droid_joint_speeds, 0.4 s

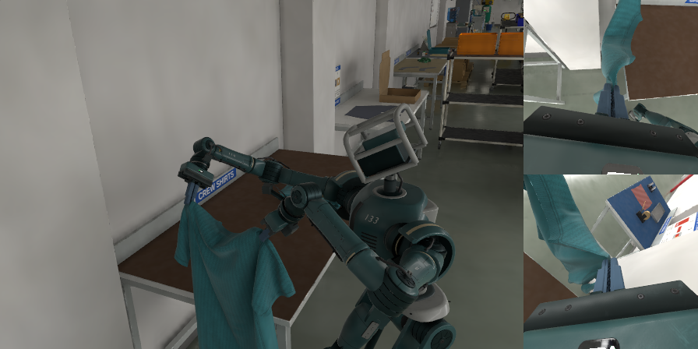R joints 100 40 -64 58 -71 81 -89, 633 -224 1223, 41 64 -65, 77 14 62, 3. L joints 108 43 -70 107 -78 77 11, 458 71 1216, 39 -53 -75, -84 -53 -6, 3. Torso joints 379. Base. Camera 735 1124 1829, -24 -90 -37, -96 27 -5

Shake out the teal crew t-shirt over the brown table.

[-0.30, 0.09, -0.02, 0.10, -0.06, -0.20, -0.38, 1.00, -0.09, -0.13, -0.30, 0.23, -0.34, -0.10, 0.41, 0.95, 0.000, 0.000, 0.000, 0.000]
